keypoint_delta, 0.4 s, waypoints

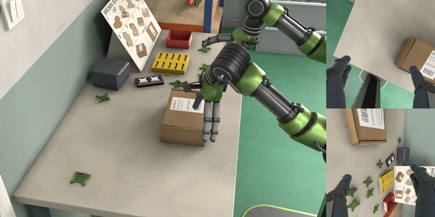R 196 697 1245, -70 70 13, -69 -71 12, 126, tips 0 -75 145, 12 73 146, -12 74 147. L 104 688 867, -17 98 -3, -18 0 98, 126, tips 0 75 145, 12 -74 146, -12 -74 146. Base. Camera 868, -1 60 80, 100 1 0

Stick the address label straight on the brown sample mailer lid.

done
